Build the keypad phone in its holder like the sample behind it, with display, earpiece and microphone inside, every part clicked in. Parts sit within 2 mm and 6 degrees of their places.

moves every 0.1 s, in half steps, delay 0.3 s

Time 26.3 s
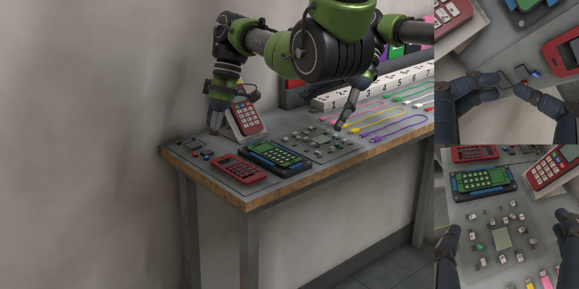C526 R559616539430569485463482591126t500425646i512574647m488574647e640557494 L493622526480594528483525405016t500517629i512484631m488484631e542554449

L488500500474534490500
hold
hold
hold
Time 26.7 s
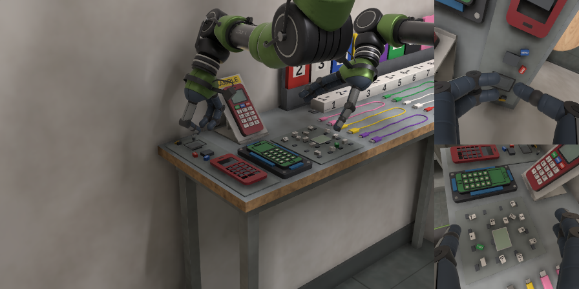C526 R559616539430570485463482591126t500425646i512574647m488574647e640557494 L486622526499600503435501424016t500517629i512484631m488484631e535549462

L502498498500500500500
L502498496502498502500
L506496484508488510500t500497499i500502499m500502499
L510500466516474518500t500499500i500501500m500501500
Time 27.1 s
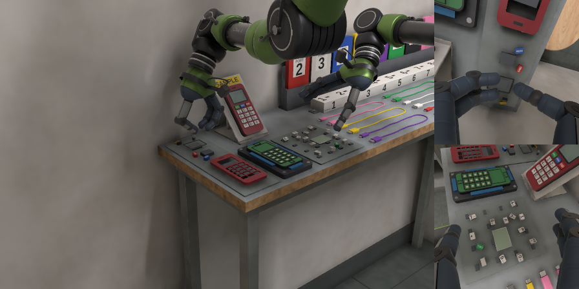C526 R559616539430569485463482591126t500425646i512574647m488574647e640557494 L486622526500600500432500427016t500517629i512484631m488484631e535549462

L514516454522458530500t500496498i500503499m500503499
L516532450526448538500t500500501i500501500m500501500
L514538462522454536500
L508534476516466528500
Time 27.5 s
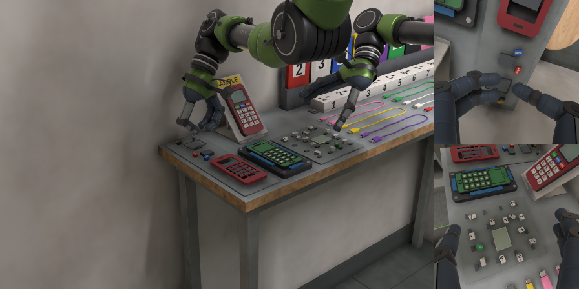C526 R559616539430569485463482591126t500425646i512574647m488574647e640557494 L487622524495600504437500423013t500515629i512485630m488485630e537551458

L504522490508480516500t500501500
hold
hold
hold
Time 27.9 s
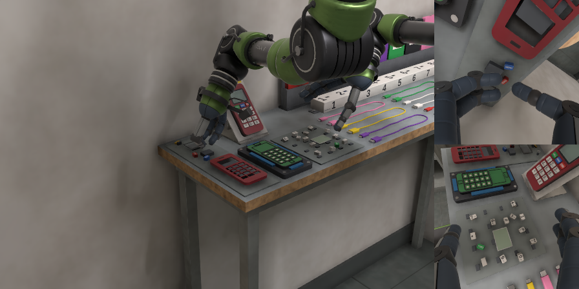C526 R559616539430569485463482591126t500425646i512574647m488574647e640557494 L489628517472595512460500408012t500515630i512486630m488486630e543554449

hold
L500510498
L500522498
L500526498
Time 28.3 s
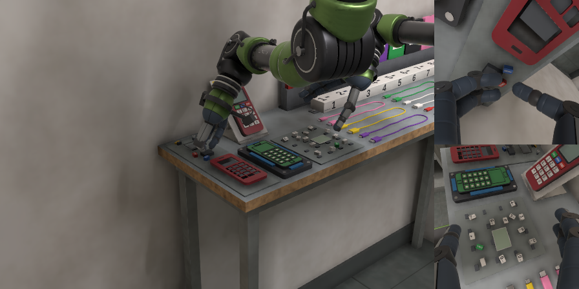C526 R559616539430569485463482591126t500425646i512574647m488574647e640557494 L489629517469594513464500407013t500516630i512486630m488486630e543554449

L500522498
L500514498
L502508498t500496500i500504500m500504500
Lt500495500
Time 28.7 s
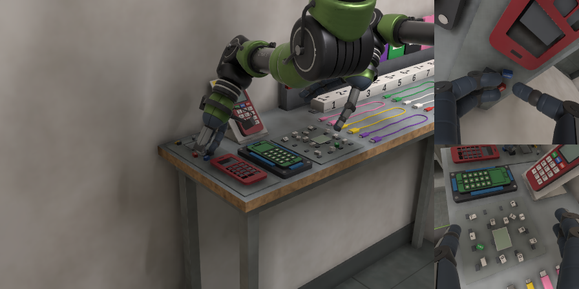C526 R559616539430569485463482591126t500425646i512574647m488574647e640557494 L488633517469594512464500407013t500516630i512486630m488486630e543554450

Lt500495500i500505500m500504500
Lt500495500i500505500m500504500
Lt500497500i500502500m500504500
Lt500500499i500500499m500505501
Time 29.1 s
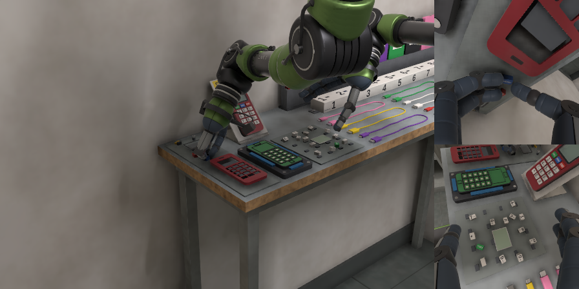C526 R559616539430569485463482591126t500425646i512574647m488574647e640557494 L488634517469594512464500407007t500513630i512488630m488489630e543554450

Lt500498499i500502499m500499500
L500500498t500497499m500499500
L500498498
L500492498
